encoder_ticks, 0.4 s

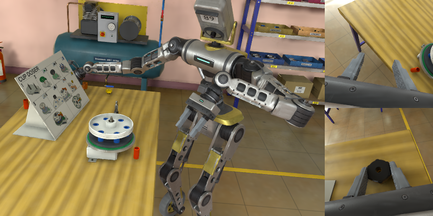R joints 16 52 16 45 -134 33 -6, 443 -770 22, 61 -51 -61, -64 -77 0, 45. L joints 68 68 -57 127 -121 78 51, 479 260 241, 67 -6 -74, -8 -100 0, 60. Torso joints 424. Base. Camera 1194 853 761, -63 -64 -44, -74 67 9
2226,2642,2225,2556,525,2421,1980,45,2823,2826,1404,3494,670,2935,2625,60,424,0,0,2048

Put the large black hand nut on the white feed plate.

2161,2650,2281,2639,521,2467,2003,35,2823,2827,1404,3494,671,2934,2625,60,424,0,0,2048
